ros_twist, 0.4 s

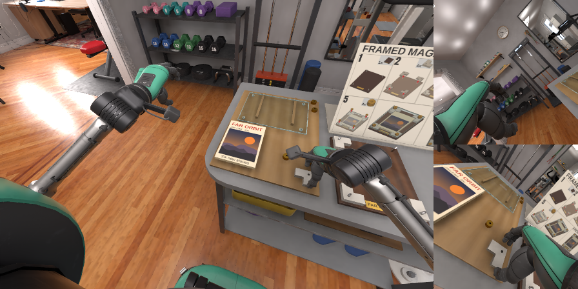R 473 -123 841, 0 -1 -100, 100 -1 0, 57, tips 15 11 125, 24 83 126, 7 83 126, -10 40 66, -21 39 59. L 524 319 1013, 66 13 -74, -74 -3 -67, 57, tips 15 -11 124, 24 -83 125, 6 -83 126, -10 -40 66, -22 -39 60. Base. Head 19 42. Camera 131 28 1295, 61 25 -75, 33 -94 -4

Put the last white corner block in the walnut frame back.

right_twist: {linear: {x: 0.000, y: 0.001, z: -0.041}, angular: {x: 0.00, y: 0.00, z: -0.01}}
right_gripper: {position: 0.057}
right_thumb: {thumb_x: 0.000, thumb_y: 0.000, thumb_z: 0.000}
right_index: {index_x: 0.000, index_y: 0.000, index_z: 0.000}
right_middle: {middle_x: 0.000, middle_y: 0.000, middle_z: 0.000}
right_ring: {ring_x: 0.000, ring_y: 0.000, ring_z: 0.000}
right_little: {little_x: 0.000, little_y: 0.000, little_z: 0.000}
left_twist: {linear: {x: 0.000, y: 0.000, z: 0.000}, angular: {x: 0.00, y: 0.00, z: 0.00}}
left_gripper: {position: 0.057}
left_thumb: {thumb_x: 0.000, thumb_y: 0.000, thumb_z: 0.000}
left_index: {index_x: 0.000, index_y: 0.000, index_z: 0.000}
left_middle: {middle_x: 0.000, middle_y: 0.000, middle_z: 0.000}
left_ring: {ring_x: 0.000, ring_y: 0.000, ring_z: 0.000}
left_little: {little_x: 0.000, little_y: 0.000, little_z: 0.000}
cmd_vel: {linear: {x: 0.000, y: 0.000}, angular: {z: 0.000}}
head: {pan: 0.00, tilt: 0.00}
